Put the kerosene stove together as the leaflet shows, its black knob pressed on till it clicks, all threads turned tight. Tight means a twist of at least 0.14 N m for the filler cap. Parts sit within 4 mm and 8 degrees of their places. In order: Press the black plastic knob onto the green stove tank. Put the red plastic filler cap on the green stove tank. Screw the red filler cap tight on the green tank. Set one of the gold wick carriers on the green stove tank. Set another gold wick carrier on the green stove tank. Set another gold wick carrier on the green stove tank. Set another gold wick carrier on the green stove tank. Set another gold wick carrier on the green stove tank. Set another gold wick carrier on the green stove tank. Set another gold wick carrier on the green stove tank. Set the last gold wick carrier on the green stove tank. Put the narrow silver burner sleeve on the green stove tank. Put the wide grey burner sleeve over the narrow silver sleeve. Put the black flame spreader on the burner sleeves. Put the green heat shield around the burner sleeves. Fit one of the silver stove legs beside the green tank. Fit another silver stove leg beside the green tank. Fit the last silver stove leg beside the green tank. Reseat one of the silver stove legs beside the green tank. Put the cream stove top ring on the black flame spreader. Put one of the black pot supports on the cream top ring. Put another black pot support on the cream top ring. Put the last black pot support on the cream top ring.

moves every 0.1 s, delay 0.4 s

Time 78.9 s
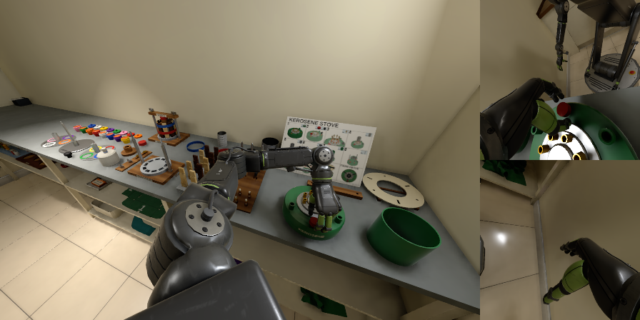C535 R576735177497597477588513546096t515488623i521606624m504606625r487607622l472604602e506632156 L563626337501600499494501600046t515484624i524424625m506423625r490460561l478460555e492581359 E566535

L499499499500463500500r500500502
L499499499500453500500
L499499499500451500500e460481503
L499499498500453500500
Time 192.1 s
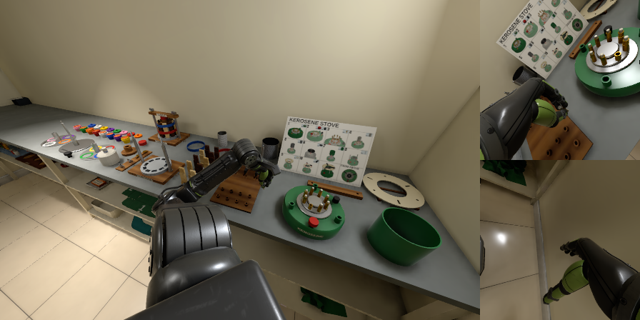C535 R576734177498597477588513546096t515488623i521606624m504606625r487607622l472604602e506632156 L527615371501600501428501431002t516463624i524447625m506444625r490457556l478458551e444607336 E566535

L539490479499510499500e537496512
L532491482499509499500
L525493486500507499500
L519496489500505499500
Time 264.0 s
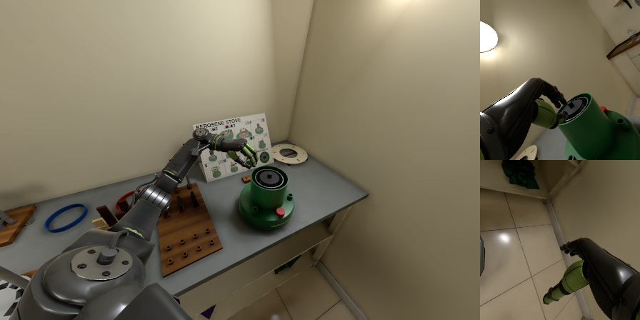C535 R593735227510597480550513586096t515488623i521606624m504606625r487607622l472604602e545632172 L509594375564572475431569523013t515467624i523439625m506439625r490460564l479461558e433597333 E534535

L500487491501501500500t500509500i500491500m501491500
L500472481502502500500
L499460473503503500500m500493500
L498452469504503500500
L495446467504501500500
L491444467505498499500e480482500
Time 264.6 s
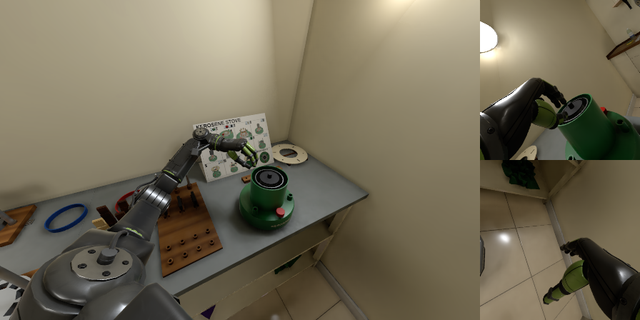C535 R593735227510597480550513586096t515488623i521606624m504606625r487607622l472604602e545632172 L509592374564572475432569524017t515469624i523438625m506437625r490460566l479461559e432597332 E534535

L485444470506494499500e472478496
L477446473506489500500
L467453478506484500500
L461461483506479500500
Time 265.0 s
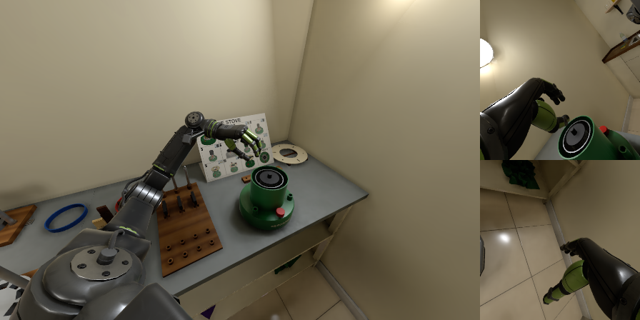C535 R593735227510597480550513586096t515488623i521606624m504606625r487607622l472604602e545632172 L508576363563574476432568529030t514476624i523431625m506430626r490460566l479461559e426592332 E534535

L461472488504478501500e463488473
L463482493503480502500e485507484
L461488499502479503500e495515490
L456493504501476504500e497513491
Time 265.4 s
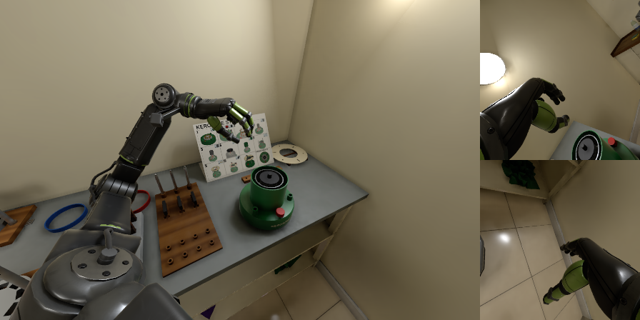C535 R593735227510597480550513586096t515488623i521606624m504606625r487607622l472604602e545632172 L498550351566575494428565525031t514476624i523430625m506430626r490460566l479461559e411582328 E534535

L452498508500474506500e497511492
L451504513499474507500e497508493
L455511519497474508500e494506491
L460519525495474508500e494505490
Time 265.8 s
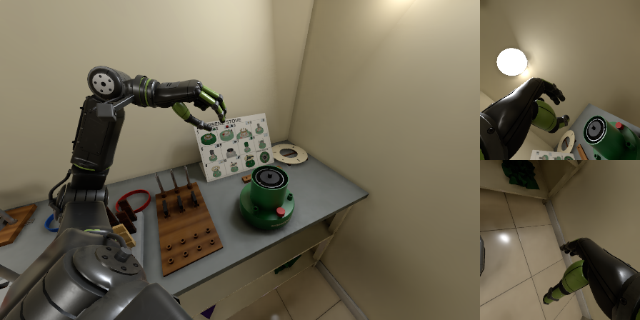C535 R593734228510597480550513586096t515488623i521606624m504606625r487607622l472604602e546632172 L481540349562576520422562504031t514476624i523430625m506430626r490460566l479461559e401581320 E534535

L466526530492475509500e496507492
L471532533490476508500
L477538536488476508500
L482543536487476507500
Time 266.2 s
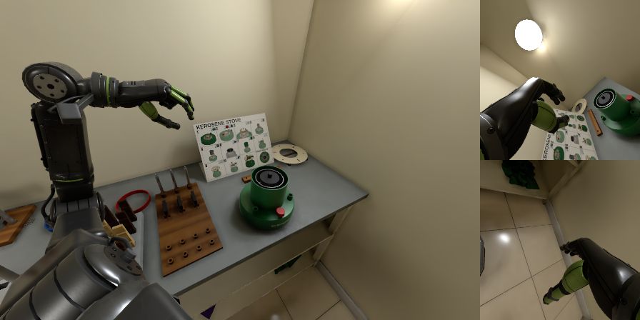C535 R593735227510597480550513586096t515488623i521606624m504606625r487607622l472604602e545632172 L462541354546580538421556477031t514476624i523430625m506430626r490460566l479461559e399585316 E534535

L486546536486476505500
L490549536486477503500
L493551534486478502500
L495551532486479501500
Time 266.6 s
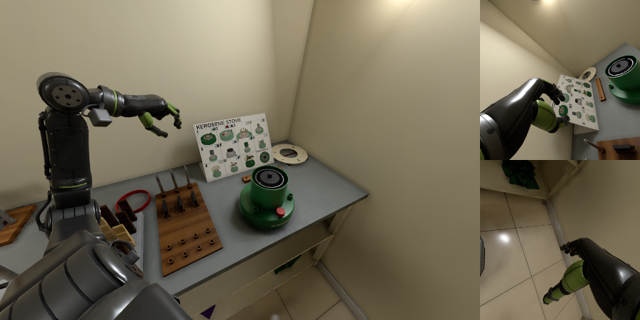C535 R593735227510597480550513586096t515488623i521606624m504606625r487607622l472604602e546632172 L445556369518590539432540439031t514476624i523430625m506430626r490460566l479461559e398588313 E534535

L497546528487481500500
L499540523489484499500
L500535518491486499500e503496506
L500529514493489499500e504499506
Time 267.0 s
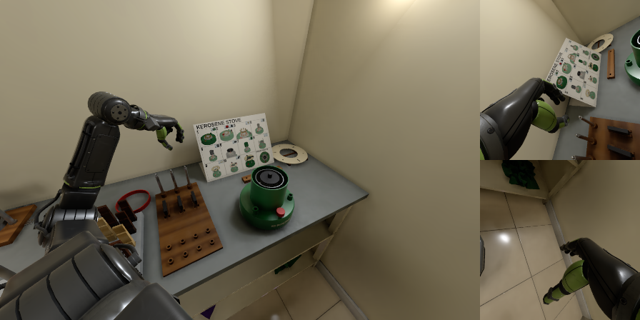C535 R593735227510597480550513586096t515488623i521606624m504606625r487607622l472604602e546632172 L439577384502597523456522413031t514476624i523430625m506430626r490460566l479461559e397589311 E534535

L500523510495493499500
L501518505497496500500
L501513502499498500500
L501507501
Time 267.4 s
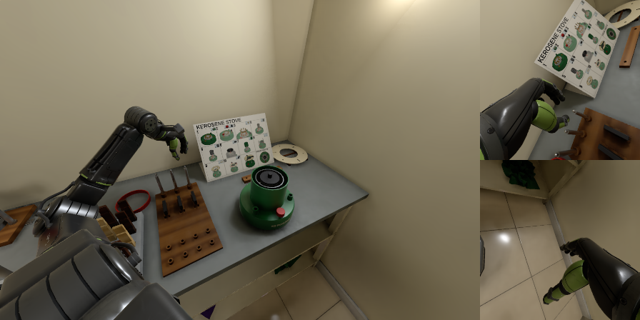C535 R593735227510597480550513586096t515488623i521606624m504606625r487607622l472604602e546632172 L438595393500600506480506402031t514476624i523430625m506430626r490460566l479461559e397586312 E534535

L501503500
hold
hold
hold
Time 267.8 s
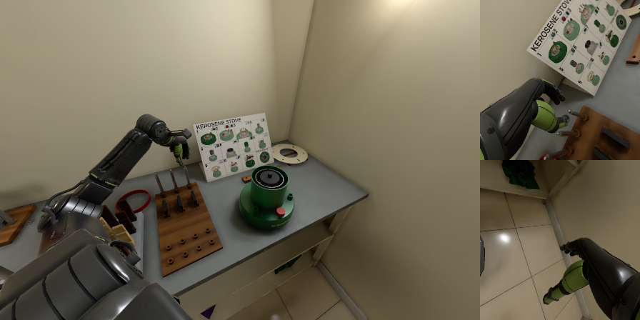C535 R593734227510597480550513586096t515488623i521606624m504606625r487607622l472604602e546632172 L438603396500600501487501401031t514476624i523430625m506430626r490460566l479461559e398587313 E534535

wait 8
L501506499
L501513498
L500516498
L500516499
